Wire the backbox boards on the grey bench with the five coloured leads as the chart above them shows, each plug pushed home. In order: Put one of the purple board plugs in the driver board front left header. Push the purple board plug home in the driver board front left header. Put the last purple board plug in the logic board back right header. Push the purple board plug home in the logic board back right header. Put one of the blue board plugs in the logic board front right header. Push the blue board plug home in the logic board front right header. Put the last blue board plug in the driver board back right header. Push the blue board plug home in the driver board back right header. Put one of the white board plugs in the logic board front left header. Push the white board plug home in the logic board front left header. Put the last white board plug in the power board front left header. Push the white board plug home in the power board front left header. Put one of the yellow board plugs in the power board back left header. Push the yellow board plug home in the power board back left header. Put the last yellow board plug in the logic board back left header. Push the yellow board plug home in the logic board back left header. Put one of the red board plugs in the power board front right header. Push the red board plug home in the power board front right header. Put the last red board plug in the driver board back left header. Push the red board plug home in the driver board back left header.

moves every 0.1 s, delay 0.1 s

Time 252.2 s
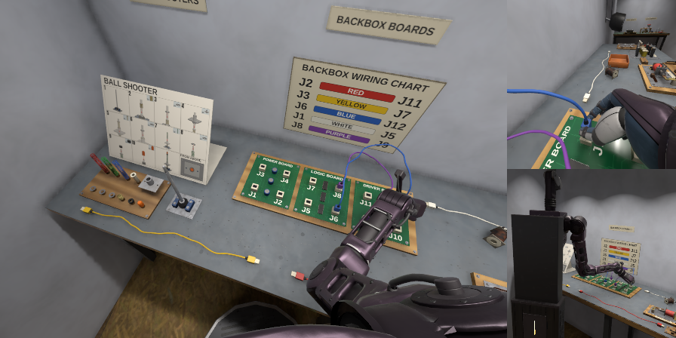C554 R612661340520576562592507461004t515528605i515552605m505537552r492536547l482535542e532625275

R499504500500496500500
R499505499500498501500
R499506500499504501500t501521492
R498507501499503501500
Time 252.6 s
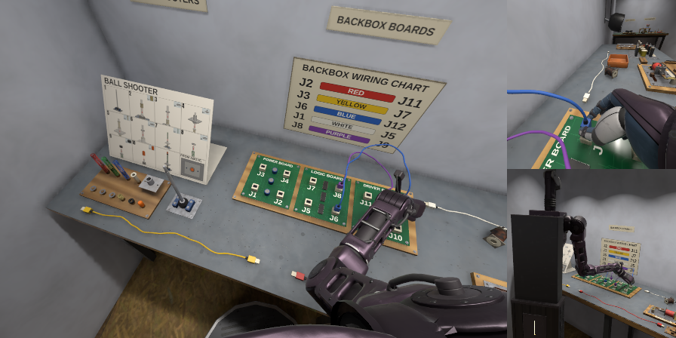C554 R612662340520575563592507461004t516527605i515551605m505537552r492536547l482535542e532625275

R499500501500498500500
hold
hold
hold
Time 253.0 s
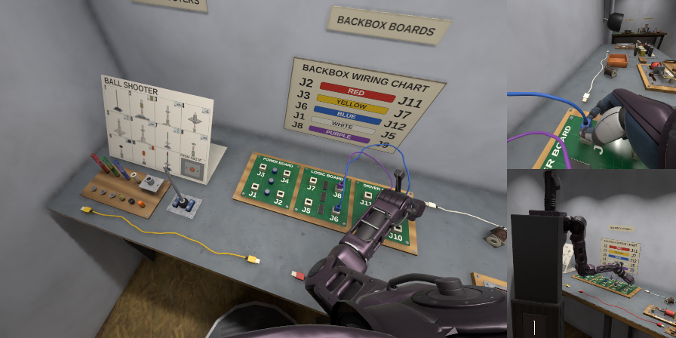C554 R612661340520575563592507462004t515527605i515551605m505537552r492536547l482535542e532626274

hold
hold
hold
R499496500
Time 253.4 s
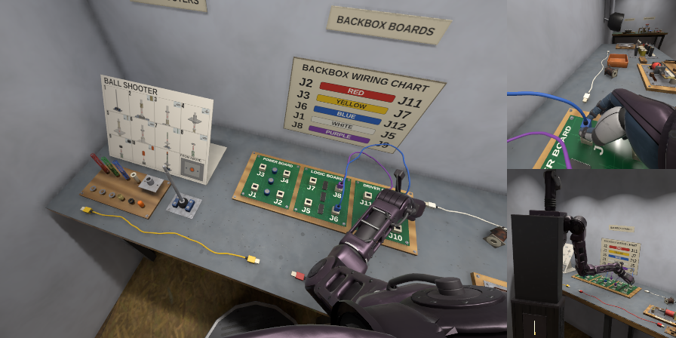C554 R612661340520575563592507462004t515527605i515551605m505537552r492536547l482535542e532626274

R499493500
R499492500
hold
hold
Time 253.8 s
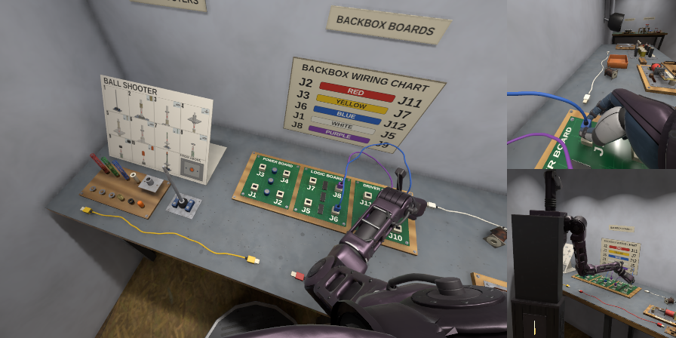C554 R612659340520575563592507462004t514527605i515551605m505537552r492536547l482535542e532626274

hold
R499491499
R499482499499499500500
R499472499498498499500
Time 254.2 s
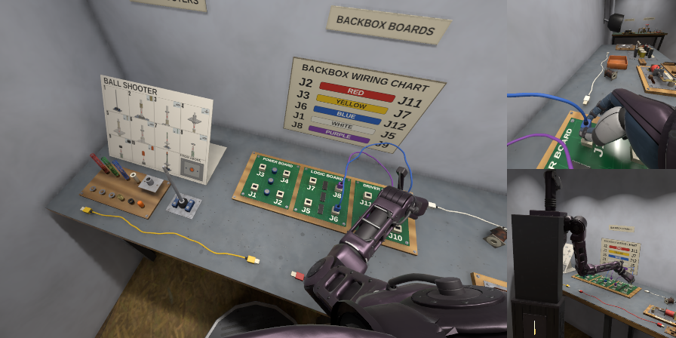C554 R612657339520575563592507462004t514527605i515551605m505537552r492536547l482535542e532626274

R499468500498497499500
R499471500
R500478500499498500500
R500488500
